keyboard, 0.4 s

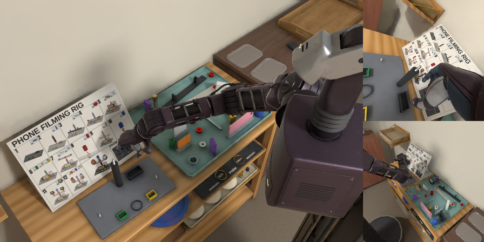R -185 1012 719, 0 100 0, -99 0 17, 27, tips 12 12 104, 13 67 105, 5 37 63, -8 34 56, -18 33 50. Base. Camera 1184, -1 76 65, 100 1 0

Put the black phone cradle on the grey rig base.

> d1 B -45 -112 9.0
